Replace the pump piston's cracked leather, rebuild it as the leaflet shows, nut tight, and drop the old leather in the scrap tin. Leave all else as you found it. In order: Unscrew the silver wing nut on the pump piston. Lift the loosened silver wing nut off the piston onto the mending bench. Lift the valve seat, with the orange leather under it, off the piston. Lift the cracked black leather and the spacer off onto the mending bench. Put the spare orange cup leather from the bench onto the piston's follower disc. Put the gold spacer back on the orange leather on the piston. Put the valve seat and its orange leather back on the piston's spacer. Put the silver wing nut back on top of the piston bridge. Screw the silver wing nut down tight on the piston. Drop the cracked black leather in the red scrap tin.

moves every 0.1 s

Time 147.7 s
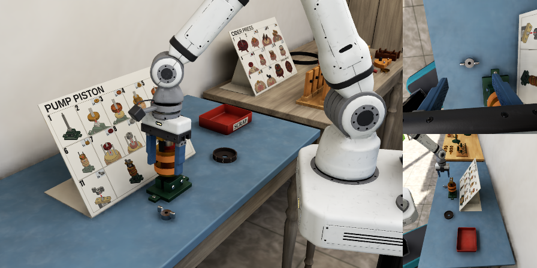C525 R477632469496600494420500560072e545507481

R500552498505501497500
R500540499504500498500
R500527499502500498500
R500513500
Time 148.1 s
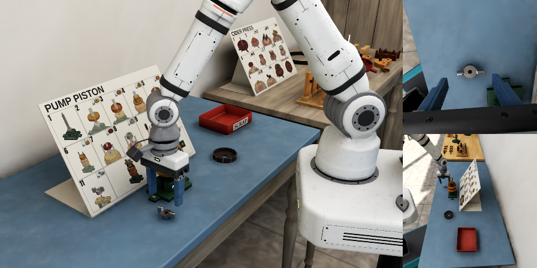C525 R477650468500600500420500560072e531515478

hold
hold
hold
R500510500
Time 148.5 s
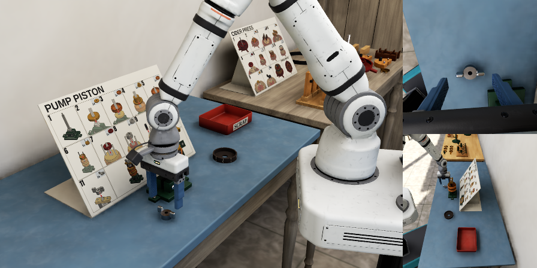C525 R477651468500600500420500560072e530516477

R500520500
R500523500
R500519500
R501511501
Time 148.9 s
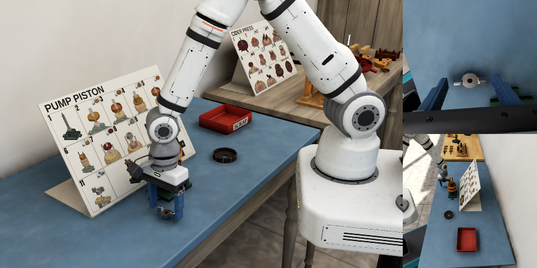C525 R477659468501600500420501560072e524521476

hold
R500500500
R500499500500500500472
hold
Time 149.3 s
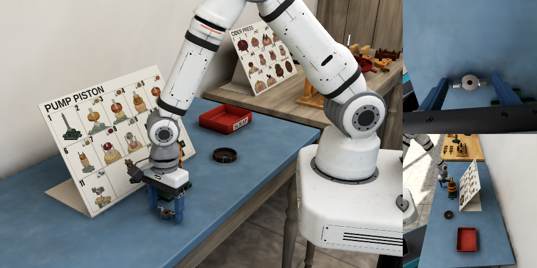C525 R477660469500600500420500560072e524521476

hold
R500500500
hold
hold
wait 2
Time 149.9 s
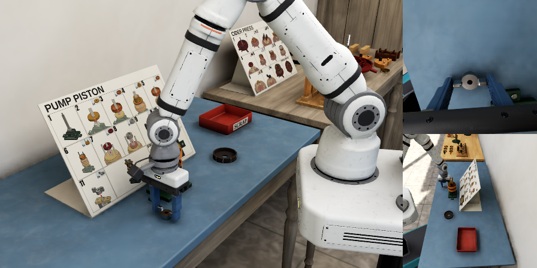C525 R477660469500600500420501560055e524521476

R500492500
R500483500
R501476500
R500476500
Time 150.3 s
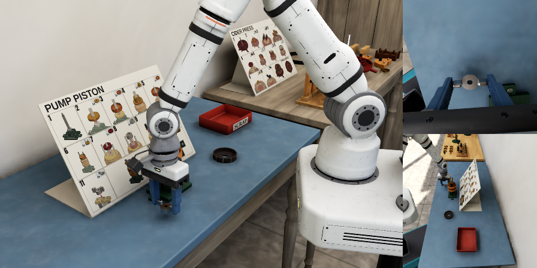C525 R477654469500600500420500560055e528518477

R500485500
R500495500
hold
hold
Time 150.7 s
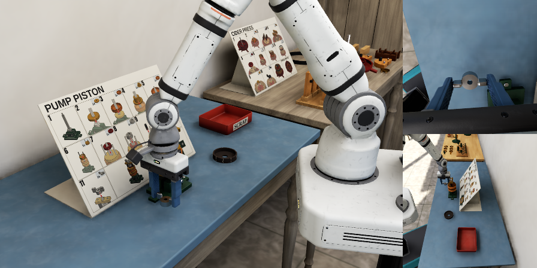C525 R477650469500600500420501560055e530516478

R500485500
R500468501
R501452505500499500500
R501443511
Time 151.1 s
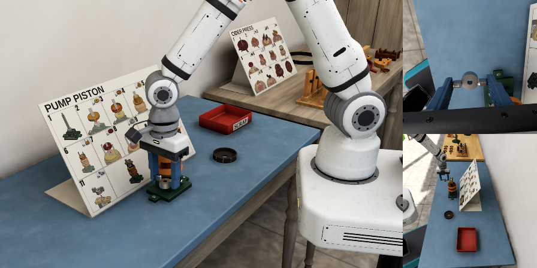C525 R477635470500600500420500560055e539510479

R500440520500499500500
R500443529
R500452541501499500500
R499463550
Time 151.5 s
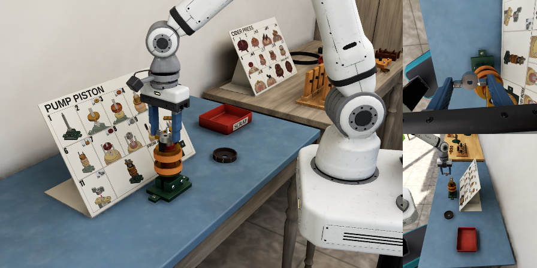C525 R477612485499600500419500558055e554503486

R499477548
R499491540
R499505525
R499514512
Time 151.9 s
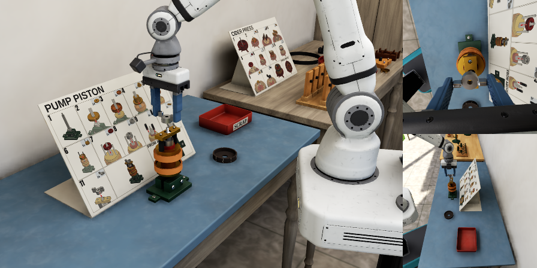C525 R477610499500600500419500559055e556502490

R500512503
hold
hold
R500499500
hold
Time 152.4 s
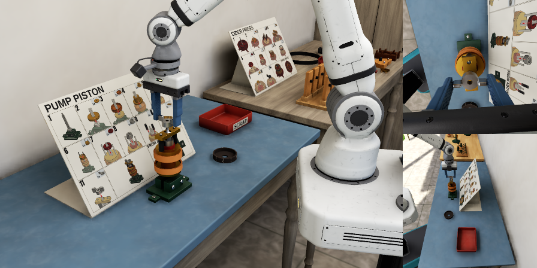C525 R477612499500600500419500558055e555502491

R499501501
R499503501
R499504501
R500505500
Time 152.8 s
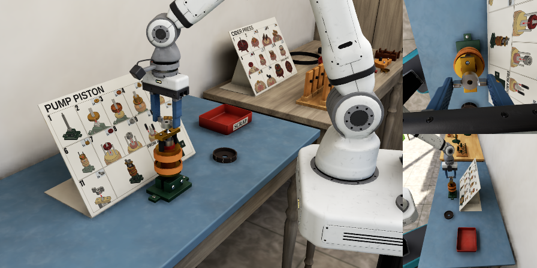C525 R477613500500600500419500559055e554503491

R501505500
R501507500
R501508500500504499500
R501509500500512499500
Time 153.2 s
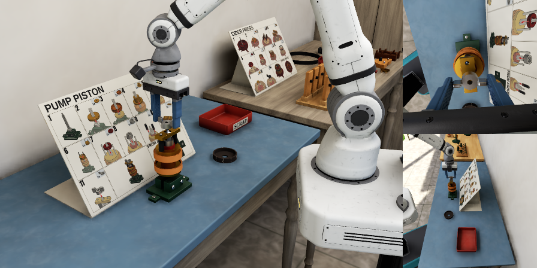C525 R477613500499600500422499562055e554503491

R501509500500526499500
R501509499499539499500
R500509499499546499500
R500509499500544500500
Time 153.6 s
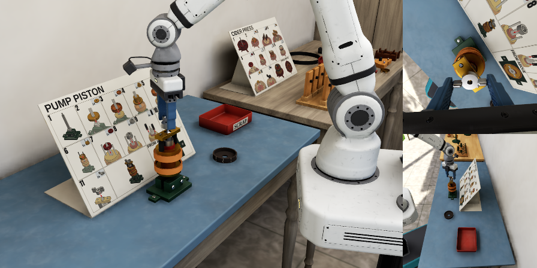C525 R477613500500600500468500595055e553503491

R500509499500528500500
hold
hold
hold
R500504499
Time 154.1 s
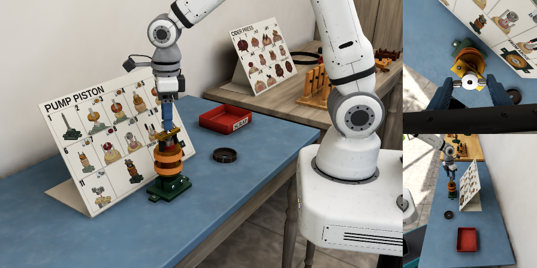C525 R477614500499600500483500599055e554503491

R500500499500499499500
R500498499500489499500
R500496499500478500500
R500497500500469500500
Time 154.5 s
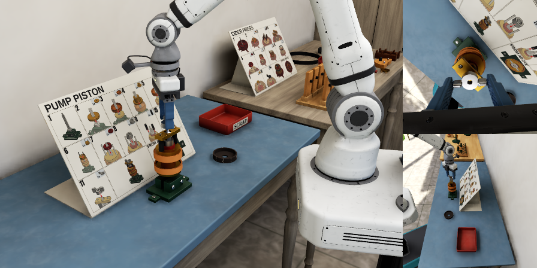C525 R477613500500600500467500594055e554503491

R501498500500463500500
R501499500500465500500
R500499500500471500500
R500500500500480500500
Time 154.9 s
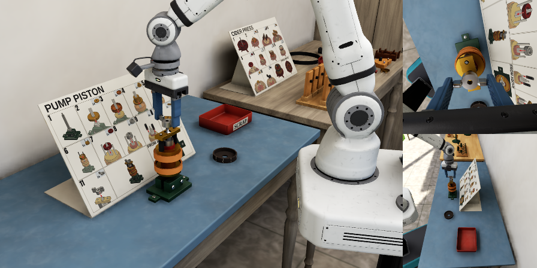C525 R477612500500600500426500567055e554503491

R500500500500488500500
R500500500500494500500
hold
hold
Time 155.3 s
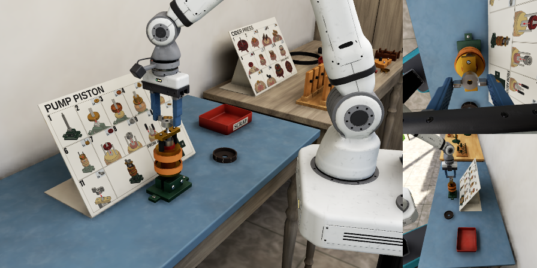C525 R477612500500600500418500558055e554503491

R501501500
R501503500
R500504500
R500504500
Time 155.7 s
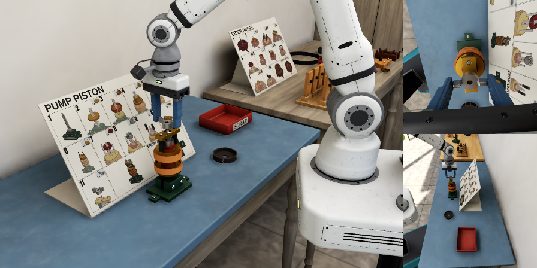C525 R477614500500600500419500558055e554503491

R500505500
R500505500500501500500
R500504500500505500500
R500502500500512500500
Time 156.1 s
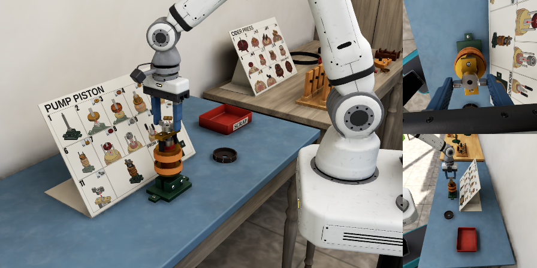C525 R477615500501600500420500561055e553503491

R500502500500526501500
R500502500500539501500
R500502500500545500500
R500502500500543500500
